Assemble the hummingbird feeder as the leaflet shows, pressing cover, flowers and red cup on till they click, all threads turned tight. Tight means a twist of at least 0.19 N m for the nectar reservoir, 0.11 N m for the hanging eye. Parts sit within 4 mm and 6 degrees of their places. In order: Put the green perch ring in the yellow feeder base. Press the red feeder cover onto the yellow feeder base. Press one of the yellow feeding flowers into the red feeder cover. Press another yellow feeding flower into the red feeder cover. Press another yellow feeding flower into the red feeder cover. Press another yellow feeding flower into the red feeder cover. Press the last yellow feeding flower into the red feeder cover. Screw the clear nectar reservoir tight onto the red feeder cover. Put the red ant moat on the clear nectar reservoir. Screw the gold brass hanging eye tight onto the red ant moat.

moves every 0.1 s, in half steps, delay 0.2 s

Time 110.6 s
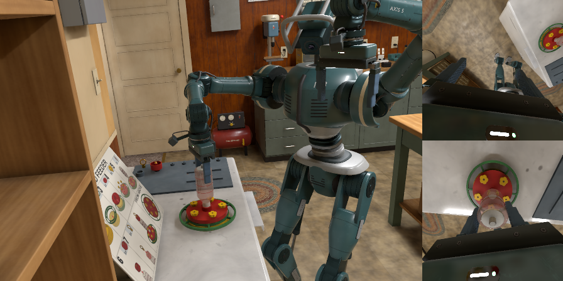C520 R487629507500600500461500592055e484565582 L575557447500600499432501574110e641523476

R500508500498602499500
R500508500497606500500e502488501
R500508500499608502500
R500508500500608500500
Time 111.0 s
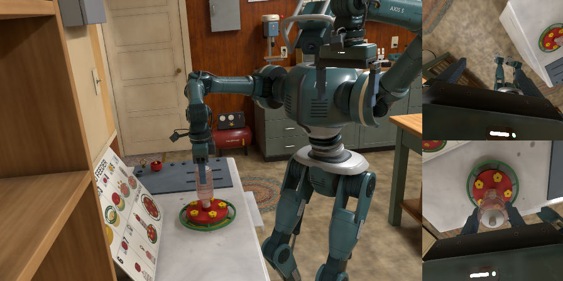C520 R487629507500600500521500598055e485564581 L575557447500600499432501574110e641523476

R500508500497606500500
R500508500499606502500
R500508500500606500500
R500508500499606502500e504486498
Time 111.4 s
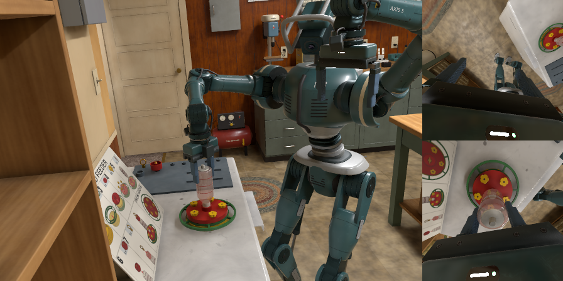C520 R487629507500600500585500553055e485562581 L575557447500600499432501574110e641523476

R500508500499608502500e505484497
R500508500500608500500e505486497
R500508500500606500500e505488497
R500508500499606502500e505486497
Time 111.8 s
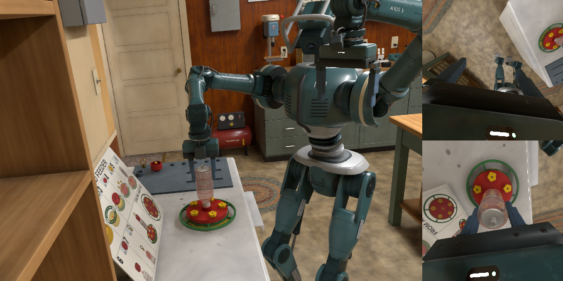C520 R486629507500600500597500476055e486559580 L575557447500600499432501574110e641523476

R501508498500608500500e507486498
R501508498500606500500
R503508500500606500500
R502508501500608500500
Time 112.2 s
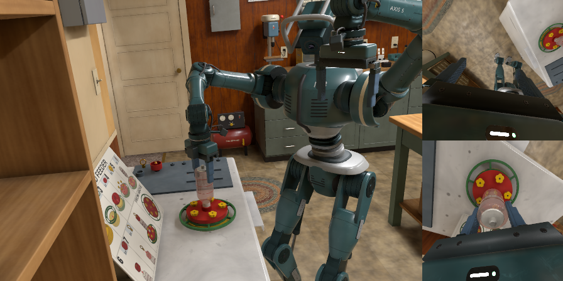C520 R486629507500600500559500420055e488556580 L575557447500600499432501574110e641523476

R503508500500606500500
R501508498500606500500
R501508498500606500500
R500508500500608500500e512482492
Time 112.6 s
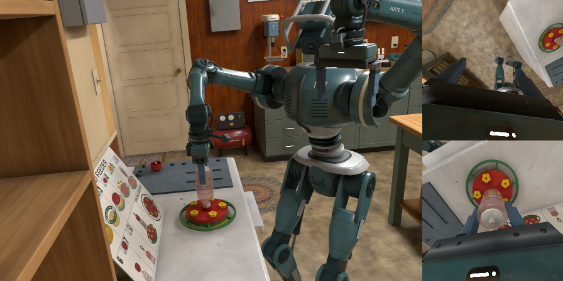C520 R487629507500600500475500403055e490553579 L575557447500600499432501574110e641523476

R500508500500608500500e515478492
R500508500500600500500e515480492
R500508500500562500500
hold
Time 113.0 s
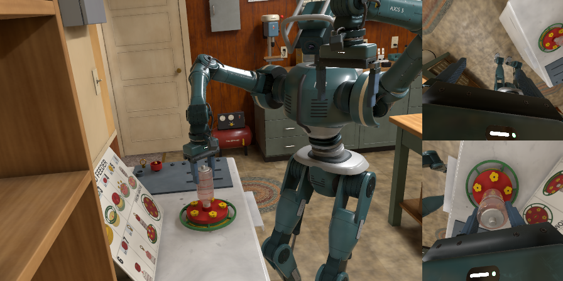C520 R487629507500600500413500450055e492548577 L575557447500600499432501574110e641523476

R500508500500504500500
hold
hold
R500504500
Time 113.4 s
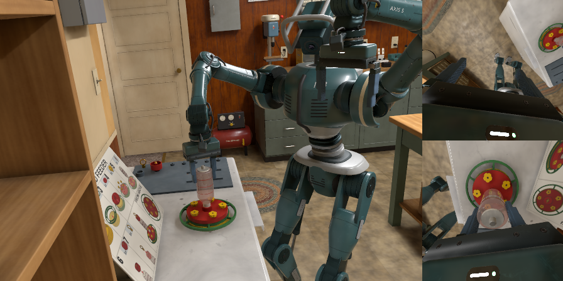C520 R487629507500600500406500467055e493548577 L575557447500600499432501574110e641523476

R500502500500500500512
hold
hold
hold
R500500500500494500500
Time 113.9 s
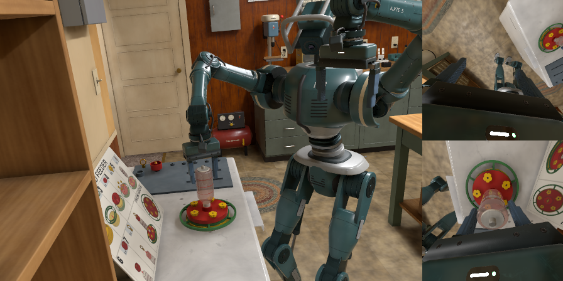C520 R487630507500600500406500467067e493548577 L575557447500600499432501574110e641523476

R500500500500456500500
R500500500500414500500
R500500500500394500500
R500500500500390500500
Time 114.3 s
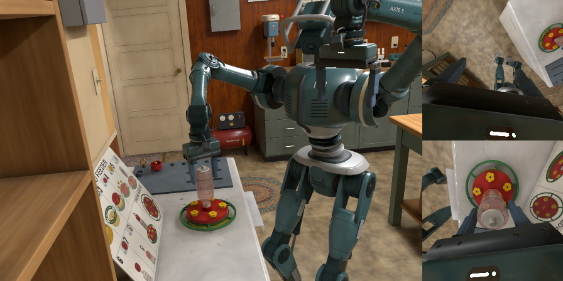C520 R487630507500600500422500438067e492549578 L575557447500600499432501574110e641523476

R500500500500390500500
R500500500500390500500
R500500500500392500500
R499500502500392500500
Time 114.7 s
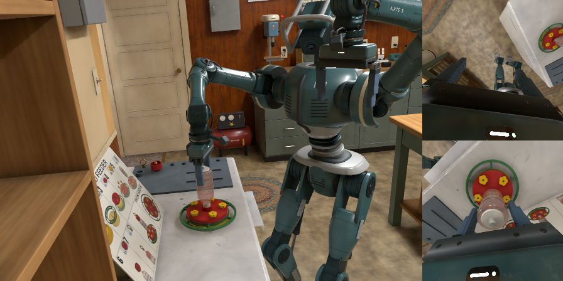C520 R487629507500600500493500400067e489554579 L575557447500600499432501574110e641523476

R500500500499390502500e493510505
R500502500500390500500
R500500500500392500500
R499500502500392500500
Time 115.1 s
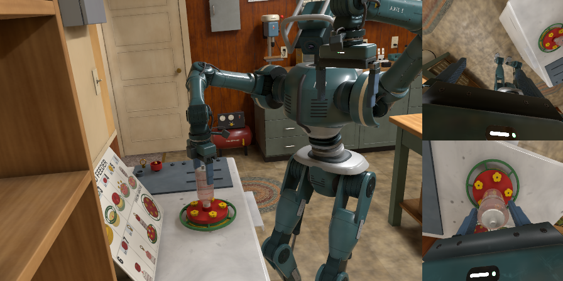C520 R487630507500600500569500428067e487557580 L575557447500600499432501574110e641523476

R500500500500390500500
R500500500500390500500
R500502500500390500500
R500502500499390502500e497506503
